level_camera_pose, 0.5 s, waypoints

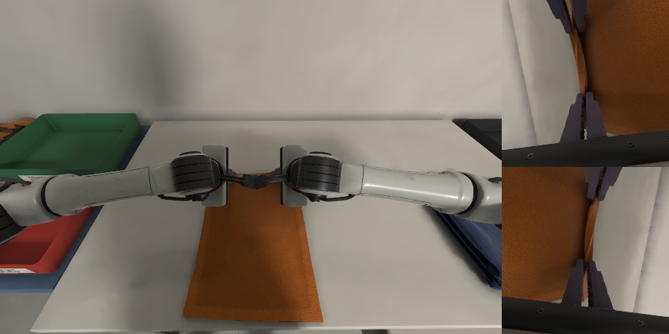R 74 436 386, -14 75 65, 0 -65 76, 9. L -58 437 387, 14 75 65, 0 65 -76, 5. Base. Head 0 46. Camera 1285, 0 72 70, 100 0 0
R518609347486575565500435576009 L486609347514575565500565424005 B500500500 E500500

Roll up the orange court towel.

R519608346486577562500437578020 L485608346514577562501563422020 E500501
